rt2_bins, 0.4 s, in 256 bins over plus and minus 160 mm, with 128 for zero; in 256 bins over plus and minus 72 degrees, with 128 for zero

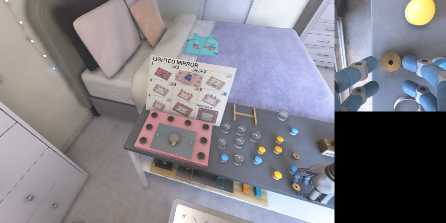R 543 -255 27, 0 0 -100, 100 7 0, 31, tips 19 -24 147, 18 23 147, -18 24 146, -18 -24 147. Base. Camera 247 211 672, 62 18 -76, 28 -96 0

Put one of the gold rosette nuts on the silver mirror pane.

0 128 128 124 128 128 128 192 128 128 128 128 128 128 128 128 128 128 128 128 128 128 128
